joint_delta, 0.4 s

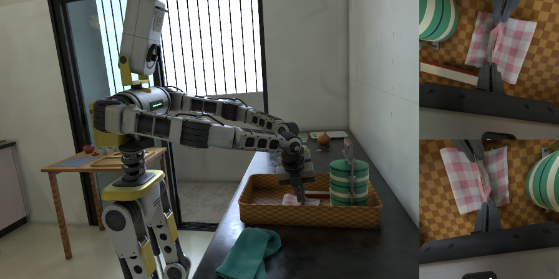R joints 79 11 -97 45 98 -61 -59, 610 -63 58, 14 27 -95, 99 -2 13, 2. L joints 77 9 -93 46 91 -58 -57, 610 30 58, 19 -28 -94, -98 2 -20, 3. Torso joints 484. Base. Camera 622 -1100 495, -27 94 -21, 96 26 -9

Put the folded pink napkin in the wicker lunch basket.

R491505497510481537504498 L492501491506475534510499 B500500500
